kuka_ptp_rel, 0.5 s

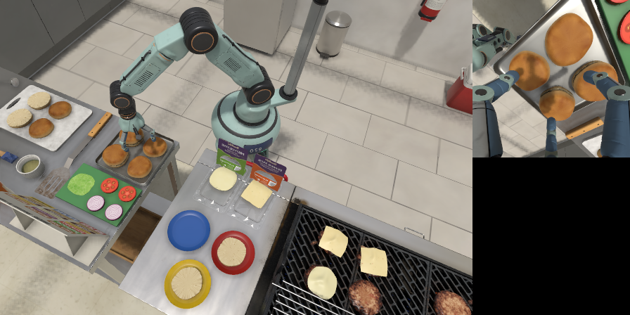R joints 93 32 102 6 47 16, -27 -505 92, 0 1 -100, -38 -92 0, 113, tips 0 -65 147, 56 32 146, -56 32 146. Torso joints 317. Base. Camera 790 -442 1121, -49 24 -84, 35 93 5

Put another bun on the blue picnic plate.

PTP_REL {A1 0.02, A2 6.35, A3 -11.94, A4 -0.23, A5 5.27, A6 20.04}
GRIP(113.3)
